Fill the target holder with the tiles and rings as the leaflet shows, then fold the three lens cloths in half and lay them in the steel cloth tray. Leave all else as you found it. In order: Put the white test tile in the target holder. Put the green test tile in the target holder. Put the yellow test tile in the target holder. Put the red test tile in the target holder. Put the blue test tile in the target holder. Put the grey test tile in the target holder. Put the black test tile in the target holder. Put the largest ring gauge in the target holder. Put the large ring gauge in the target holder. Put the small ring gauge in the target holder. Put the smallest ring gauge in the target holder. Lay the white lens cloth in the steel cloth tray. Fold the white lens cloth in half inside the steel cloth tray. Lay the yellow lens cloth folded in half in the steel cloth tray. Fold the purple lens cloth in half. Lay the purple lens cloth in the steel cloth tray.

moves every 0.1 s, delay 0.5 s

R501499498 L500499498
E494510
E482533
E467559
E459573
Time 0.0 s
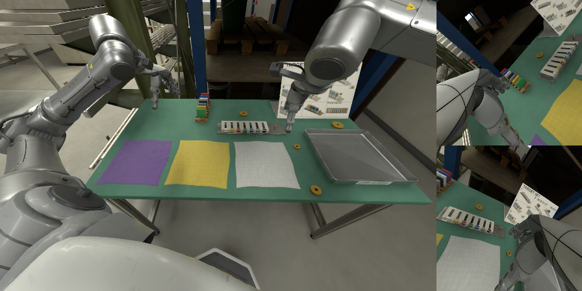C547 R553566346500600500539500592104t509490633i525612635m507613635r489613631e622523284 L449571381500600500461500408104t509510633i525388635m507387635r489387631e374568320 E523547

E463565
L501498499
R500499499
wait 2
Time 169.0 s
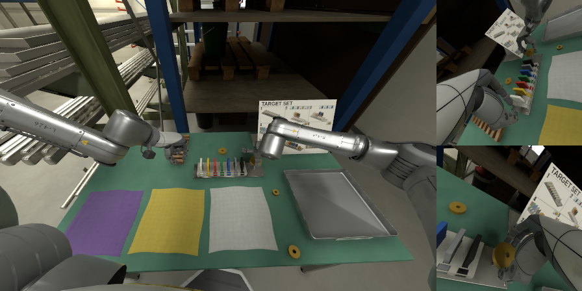C544 R546636368500600504522497597050t513516634i526581636m507582636r489546561e617568303 L462607343501600499430500428007t516466634i517432635m507453580r489457571e373507302 E510544

R500502499t500520497
R501502499t500520497
R501503499t500521497
R501504499t500521497
R500504499t500521497
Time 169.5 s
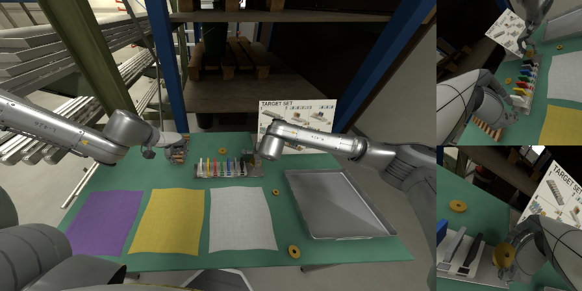C544 R546638368500600504522497597050t513516634i526581636m507582636r489546561e617569303 L462607343501600499430500428007t516466634i517432635m507453580r489457571e373507302 E510544

R500504499t500521497
R501504499t500521497
R501504499t500521497
R500504499t500521497
R500504499t500521497
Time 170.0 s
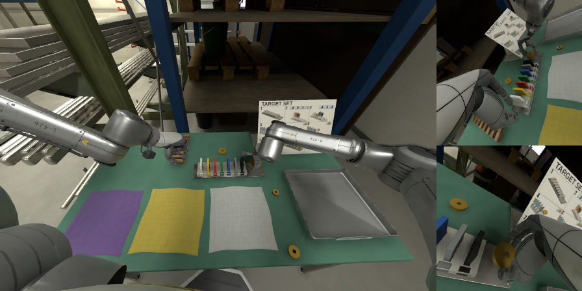C544 R546640368500600504522497597050t513516634i526581636m507582636r489546561e617570302 L462607343501600499430500428007t516466634i517432635m507453580r489457571e373507302 E510544

R500504499t500520497
R500505499t500521497
R501505499t500521497
R501504499t500521497
R500504499t500521497
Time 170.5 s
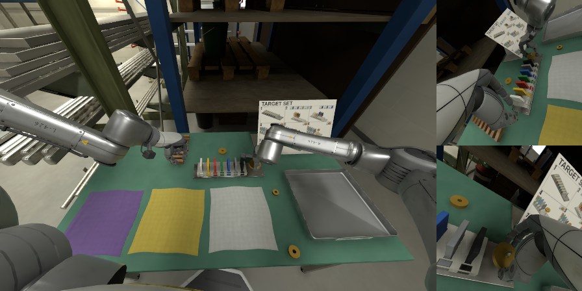C544 R546644368500600503522497597050t513516634i526581636m507582636r489546561e616572302 L462607343501600499430500428007t516466634i517432635m507453580r489457571e373507302 E510544

R500504499t500521497
R501504499t500521497
R501504499t500520497
R500504499t500520496
R500504499t500521496
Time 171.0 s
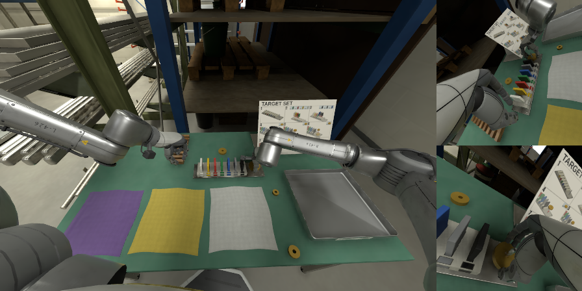C544 R546647368500600503522497597050t513516634i526581636m507582636r489546561e616574302 L462607343501600499430500428007t516466634i517432635m507453580r489457571e373507302 E510544

R501503499t500521497
R501502499t500520497
R500501499t500520497
R500502499t500520497
Rt500520497
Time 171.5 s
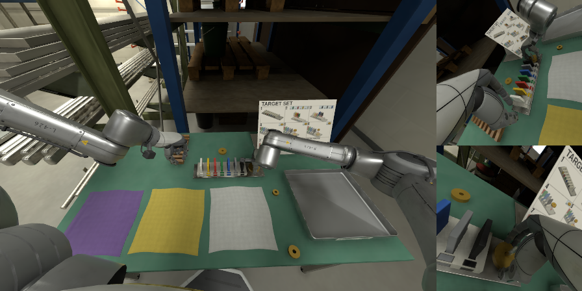C544 R545650368500600503522497597050t513516634i526581636m507582636r489546561e615576302 L462607343501600499430500428007t516466634i517432635m507453580r489457571e373507302 E510544

R501499499t500520497
Rt500520497
Rt500520497
Rt500520497
Rt500520497
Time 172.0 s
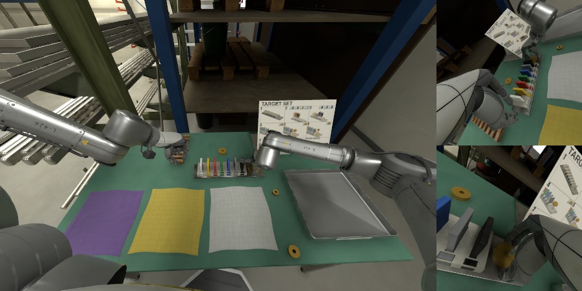C544 R546651368500600503522497597050t513516634i526581636m507582636r489546561e615576302 L462607343501600500430500428007t516466634i517432635m507453580r489457571e374507303 E510544

Rt500520497
Rt500510499i499495499m500496499
Rt500501500i500500501m500499500
Rt500499500i500501500m500501500
hold
Rt500499500i500501500m500501500
Ri500501500m500501500
Rt499496500i500505500m500505500
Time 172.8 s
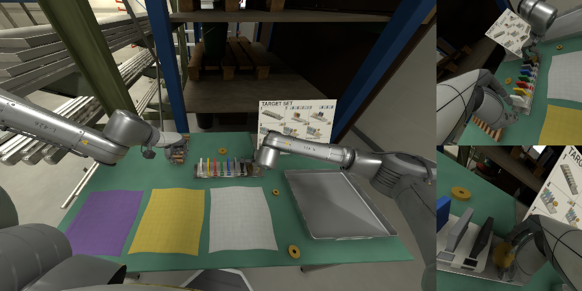C544 R546651368500600503522497597050t513515634i526582636m507582636r489546561e615576302 L462607343501600499430500428007t516466634i517432635m507453580r489457571e374507302 E510544

Rt499492499i500509499m500509499r500498505
Ri499508499r500499506
Rt499496500m500504500r500499506
Rt500501500r500499506
Rt501504500
Rr500499503
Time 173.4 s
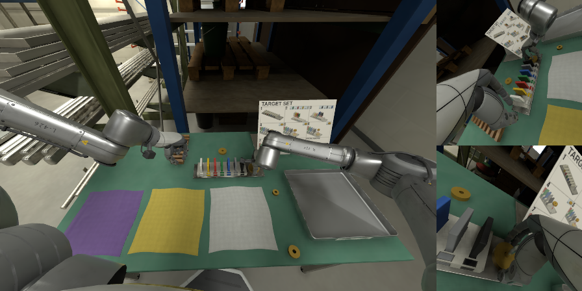C544 R546651368500600504522497597062t512510634i526588636m507588636r489546561e615576302 L462607343501600499430500428007t516466634i517432635m507453580r489457571e374507302 E510544

Rt500502500
Rr500500501
hold
hold
R500495499
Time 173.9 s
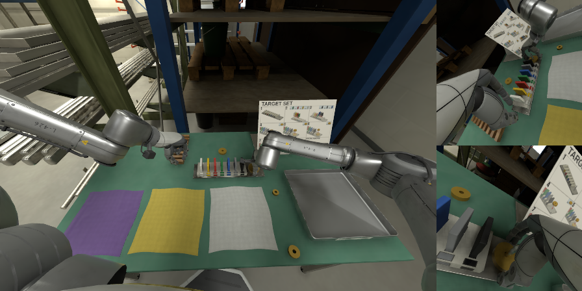C544 R546651368500600504522497597067t512510633i526592635m507592636r490544571e615576302 L462607343501600499430500428007t516466634i517432635m507453580r489457571e374507302 E510544

R500490499
R500482499
R501474499
R501467499
R499463500
R494466504499499500500
R487471509499497500500
R479483516499496500500
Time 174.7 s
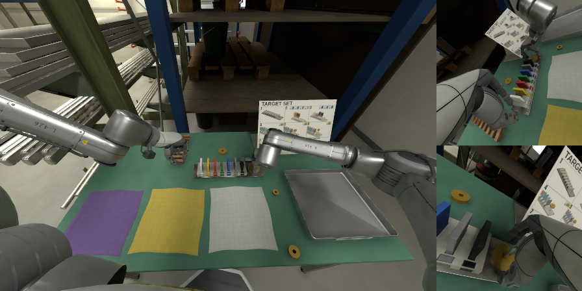C544 R545647368500600504522497597066t512510634i526592635m507592636r490544571e616574302 L462607343501600499430500428007t516466634i517432635m507453580r489457571e373507302 E510544

R474494521500495500500
R471499523500494500500
R471500523500495500500
R471499522500495500500
R471499522500494500500
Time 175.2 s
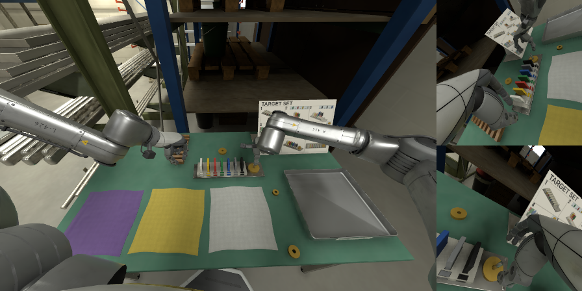C544 R542629371500600503520497598066t512510634i526592635m507592636r490544571e613563307 L462607343501600499430500428007t516466634i517432635m507453580r489457571e373507302 E510544

R471499522501494500500e469506513
R471500523501495500500e467507512
R471500523500495500500
R472501522500495501500
R475509520501495501500
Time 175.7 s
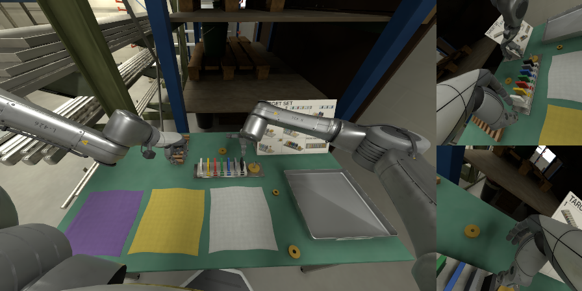C544 R526629383500600501510499600066t512510634i526592635m507592636r490544571e598563316 L462607343501600499430500428007t516466634i517432635m507453580r489457571e374507302 E510544

R479518516501496500500
R487525510501497500500
R495528504
R500526500
R502520498
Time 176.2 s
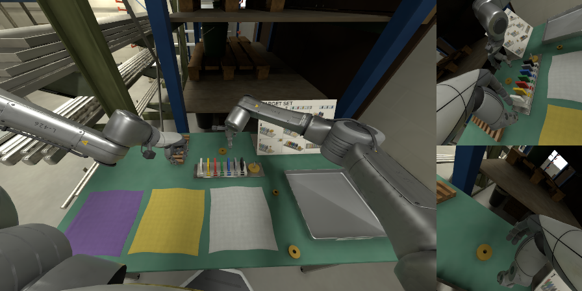C544 R510630396500600500500500600066t512510634i526592635m507592636r490544571e580566321 L462607343501600499430500428007t516466634i517432635m507453580r489457571e374507302 E510544

R502513498
R501508498
hold
hold
hold
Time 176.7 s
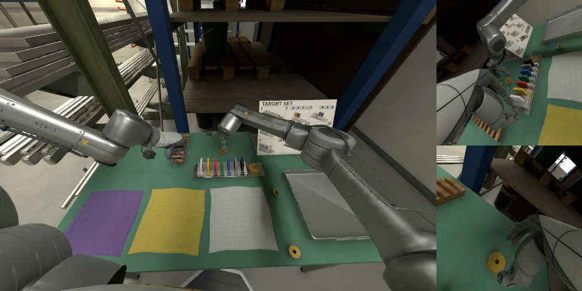C544 R505643400500600500496500600066t512510634i526592635m507592636r490544571e573572321 L462607343501600499430500428007t516466634i517432635m507453580r489457571e374507302 E510544

R501499499
hold
R500500499t500502500
R500503498t500507500i500497500m500497499r500500499
R501506498t500502500i500498500m500498500r500499500
R502509499t500504500i500498500m500498500
R501511499501500500500t500498500i500499500r500500501
